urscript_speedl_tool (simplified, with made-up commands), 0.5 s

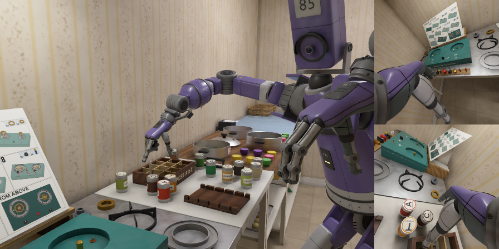R -113 308 1052, 0 100 0, -80 0 -60, 72, tips 15 -12 123, 16 106 124, 6 44 74, -10 41 66. L 205 146 424, 0 100 0, 99 0 15, 96, tips 15 12 123, 21 -106 124, 4 -106 125, -13 -107 122. Base. Camera 1292, 0 17 98, 100 1 0

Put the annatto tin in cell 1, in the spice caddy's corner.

right: speedl(in_tool([0.100, 0.032, 0.040, 0.01, 0.00, 0.58]), a=5)
right: rq_move(144)
right: set_thumb([0.000, 0.041, 0.002])
right: set_index([-0.002, -0.044, 0.004])
right: set_middle([0.000, 0.000, 0.000])
right: set_ring([0.000, 0.000, 0.000])
left: speedl(in_tool([0.000, 0.000, 0.000, 0.00, 0.00, 0.00]), a=5)
left: rq_move(0)
left: set_thumb([0.000, 0.000, 0.000])
left: set_index([0.000, 0.000, 0.000])
left: set_middle([0.000, 0.000, 0.000])
left: set_ring([0.000, 0.000, 0.000])
set_base([0.000, 0.001, 0.000])
